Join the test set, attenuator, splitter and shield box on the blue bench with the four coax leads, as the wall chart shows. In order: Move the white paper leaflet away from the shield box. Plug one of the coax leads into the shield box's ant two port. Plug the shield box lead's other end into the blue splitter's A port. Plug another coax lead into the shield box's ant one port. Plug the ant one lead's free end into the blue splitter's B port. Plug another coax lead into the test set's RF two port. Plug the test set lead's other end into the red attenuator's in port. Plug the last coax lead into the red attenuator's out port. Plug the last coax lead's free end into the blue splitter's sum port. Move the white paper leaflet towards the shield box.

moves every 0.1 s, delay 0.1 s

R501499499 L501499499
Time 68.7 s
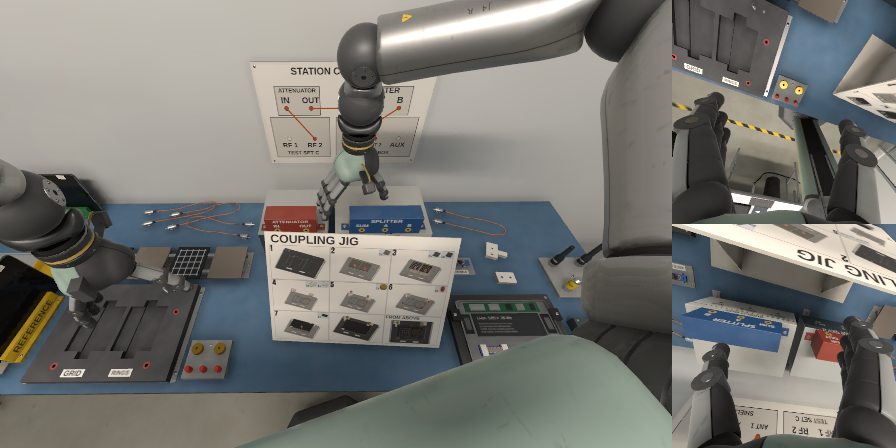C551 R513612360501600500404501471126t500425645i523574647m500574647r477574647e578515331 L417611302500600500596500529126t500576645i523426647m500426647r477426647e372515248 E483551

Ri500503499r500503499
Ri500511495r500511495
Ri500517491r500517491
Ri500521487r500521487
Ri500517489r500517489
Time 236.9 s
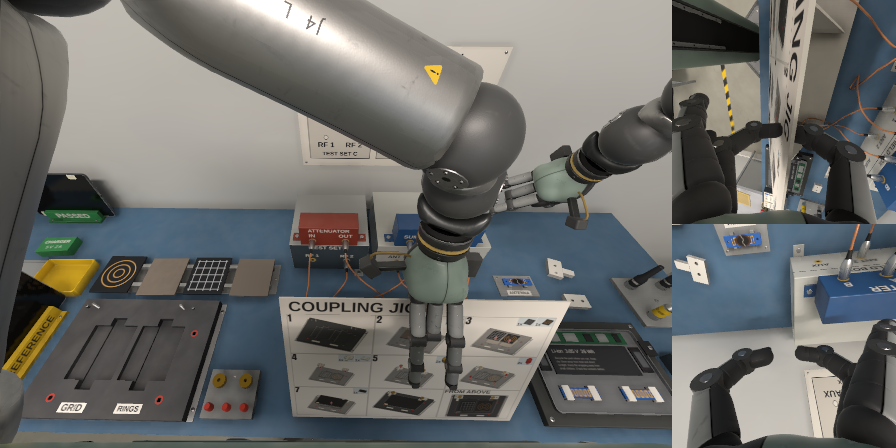C549 R604604356501593537400500502022t500480629i523599633m500519631r477603629e641531266 L535600292499598478502522598000t500508627i523414641m500492630r477413640e463497301 E500549

L499493476r500507504
L499494480
L499497489
hold
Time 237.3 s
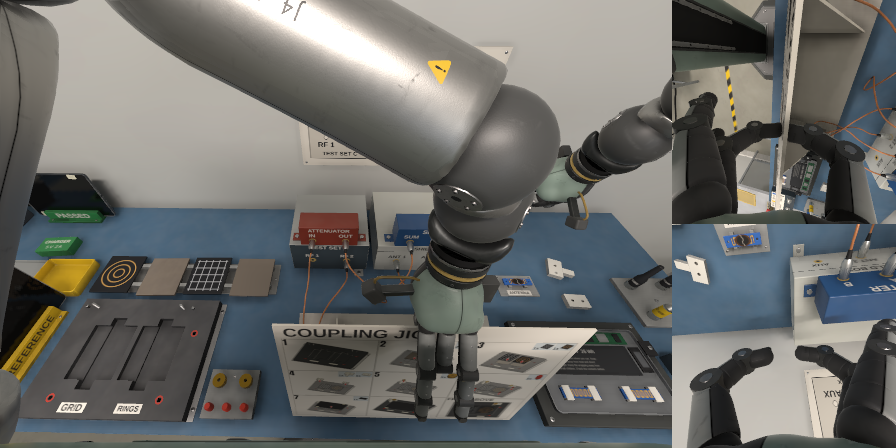C549 R604604356501593537400500502022t500480629i523599633m500519631r477603629e641531266 L535597282499598478502522598000t500508627i523420644m500492630r477421645e462496300 E500549

hold
L500494502
L501490505500501499500
L504491509
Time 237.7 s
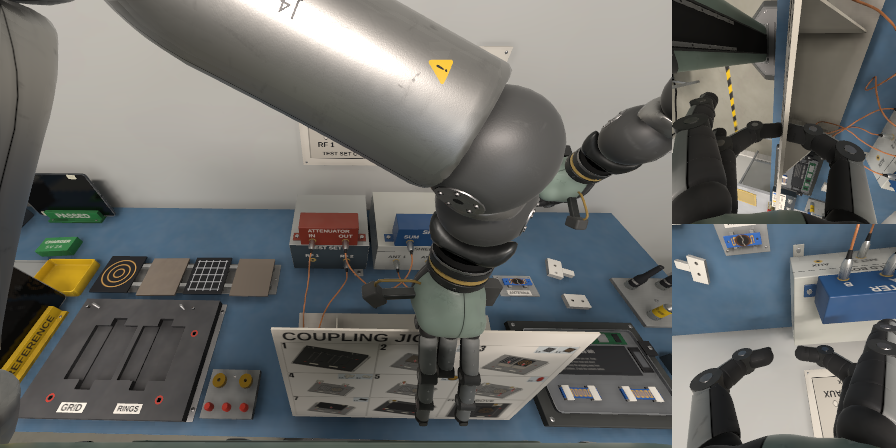C549 R604604356501593537400500502022t500480629i523599633m500519631r477603629e641531266 L535596282500598478502522598000t500508628i523420645m500492630r477421645e461495300 E500549

L506495513
L507498514
L506500513501501500500
L503503509
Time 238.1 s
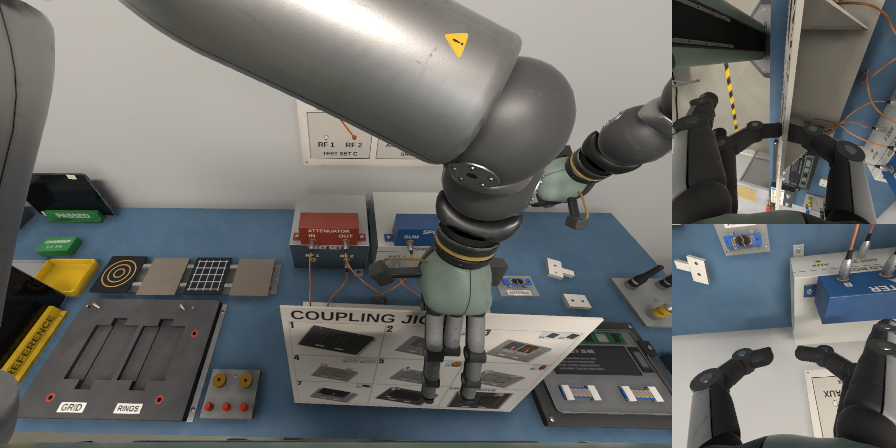C549 R604604356501593537400500502022t500480629i523599633m500519631r477603629e641531266 L537595287500598478503522598000t500508628i523420645m500492630r477421645e463495300 E500549

L501505507
L499505511
L499505518
L500505522e506503501
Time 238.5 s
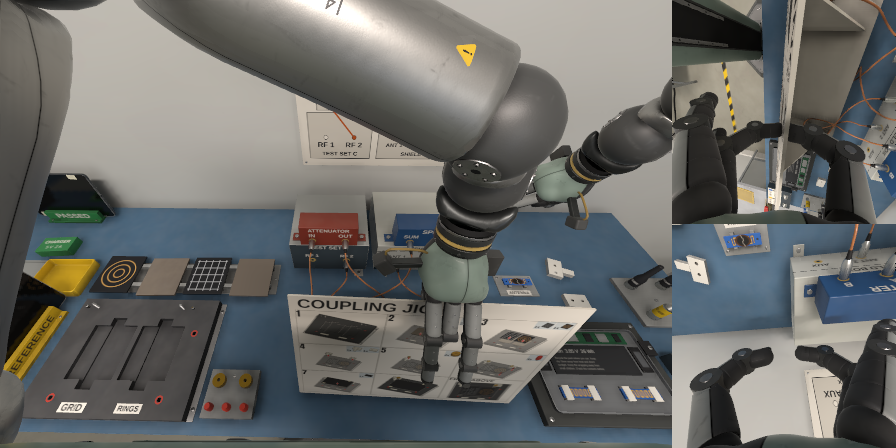C549 R604604356501593537400500502022t500480629i523599633m500519631r477603629e641531266 L538597292499598479504521598000t500508628i523420645m500492630r477421645e465496300 E500549

L500505523e507503500
L500506523e507505501
L499507522e507506502
L499508521e508507503
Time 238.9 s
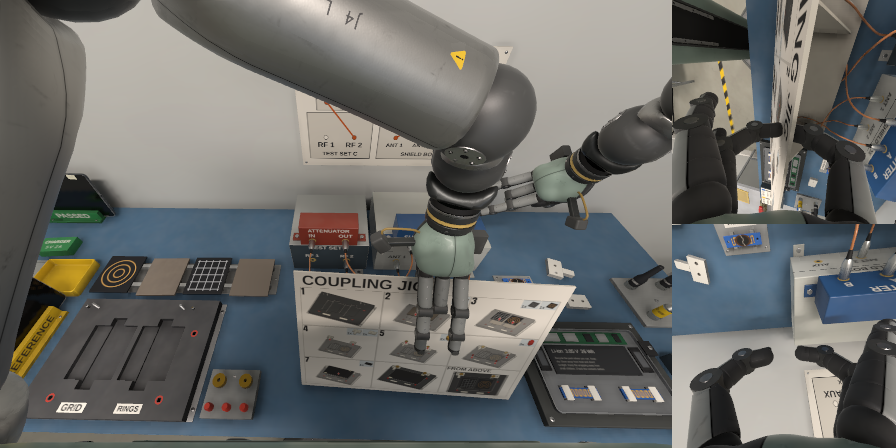C549 R604604356501593537400500502022t500480629i523599633m500519631r477603629e640531266 L539600302500598478504522598000t500508628i523420645m500492630r477421645e467498301 E500549

L499508519e508507503
L499508515e507507503
L499506511e507506502
L499503505e505504501
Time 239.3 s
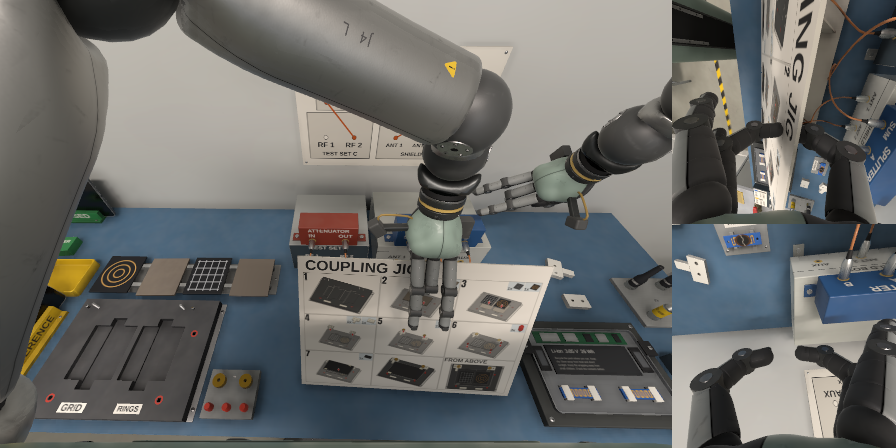C549 R604604356501593537400500502022t500480629i523599633m500519631r477603629e641531266 L539604311500598478504522598000t500510629i523420645m500492630r477421645e469501302 E500549

Le503502500
hold
hold
L499500499500500500500t500494496m500510494
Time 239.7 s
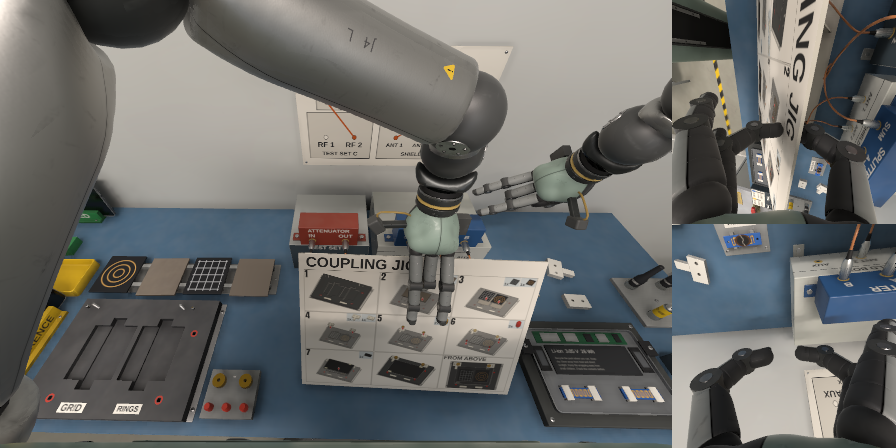C549 R604604356501593537400500502022t500480629i523599633m500519631r477603629e641531266 L539604313500598478504522598000t500510629i523420645m500492630r477422645e470501302 E500549

Lt500501500m500501500
L499499499m500499500
L499495501
L500481509t500501500m500499500
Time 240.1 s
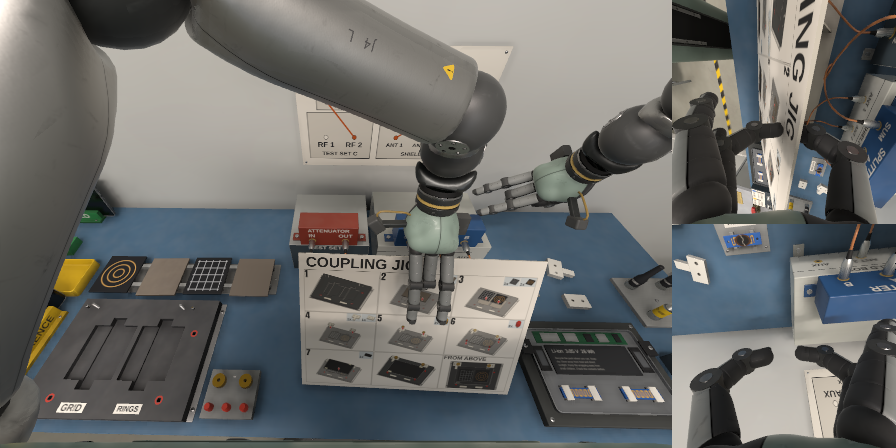C549 R604604356501593537400500502022t500480629i523599633m500519631r477603629e641531266 L539604313499597478504522597002t500511630i523420645m500492630r477422645e470501302 E500549

L498467517m500498500
L491463517t500505499i500499499m500495500r500498499
L481467513t500509499i500488493m500492500r500487493
L465472508t500511500i500486492m500489500r500483490
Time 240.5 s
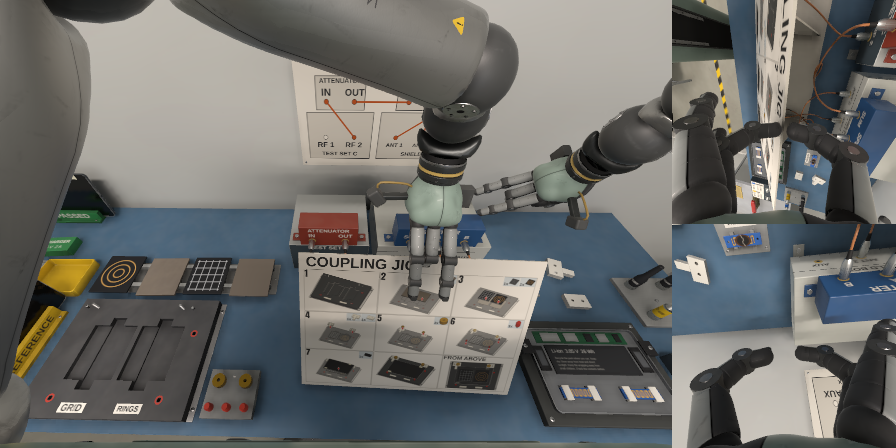C549 R604604356501593537400500502022t500480629i523599633m500519631r477603629e640531266 L537591320500598478504522598008t500514629i523420644m500488630r477421645e467495298 E500549

L452474505t500512500i500484490m500488500r500483489e464478490
L448476503t500512500i500488491m500488500r500488491
L451478502t500511501i500491493m500489500r500493494
L460482502i500494495m500493500r500495495
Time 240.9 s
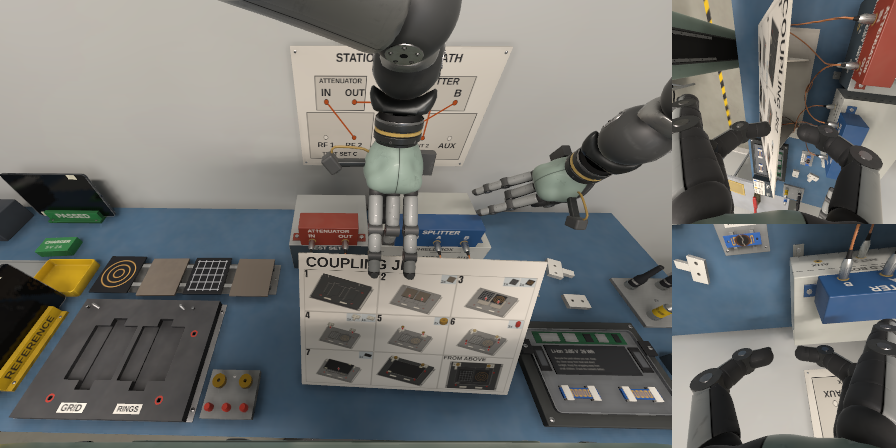C549 R604604356501593537400500502022t500480629i523599633m500519631r477603629e641531266 L517581322500598479504521598033t500526629i523402633m500475631r477402633e450486293 E500549

L471486501
L483492500t500502500i500499499
Li500499499r500498499
hold
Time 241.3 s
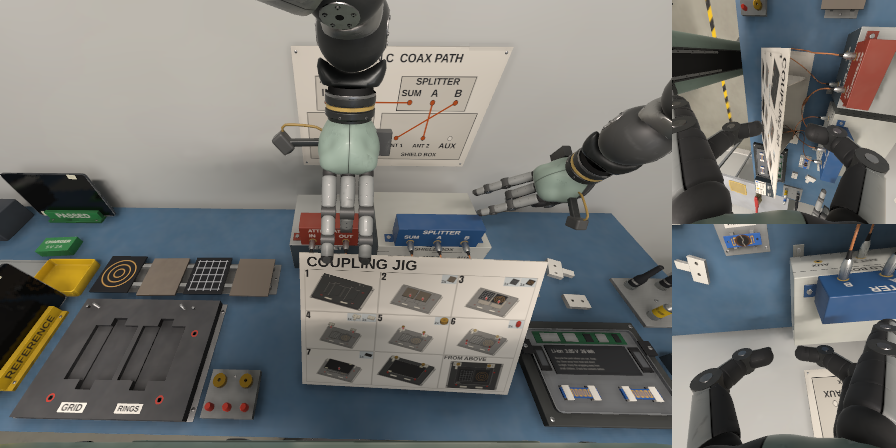C549 R605604356501593537400500502022t500480629i523599633m500519631r477603629e641531266 L507576323500598479504521598044t500532629i523399631m500470631r477398629e444483290 E500549

Li500498498
hold
hold
hold
